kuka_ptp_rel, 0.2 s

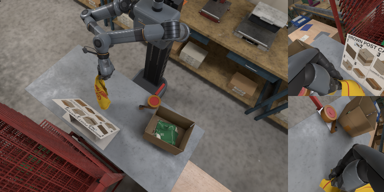R joints 47 58 -46 130 67 -79 -21, 495 -92 262, 29 -30 -91, 7 95 -29, 0, tips 12 40 124, 23 46 123, 6 53 126, -13 47 121. L joints 131 35 -110 98 104 -77 150, 596 -21 409, 20 -27 -94, -40 -90 18, 0, tips 16 -40 124, 24 -50 125, 6 -47 125, -13 -48 121. Torso joints 737. Base. Camera 907 447 1299, -37 -19 -91, -58 81 7

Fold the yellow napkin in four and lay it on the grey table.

R: PTP_REL {A1 -0.10, A2 1.50, A3 2.71, A4 -1.07, A5 7.95, A6 -0.75, A7 -7.16}
L: PTP_REL {A1 0.69, A2 1.50, A3 -1.26, A4 4.16, A5 -3.79, A6 1.84, A7 -1.61}
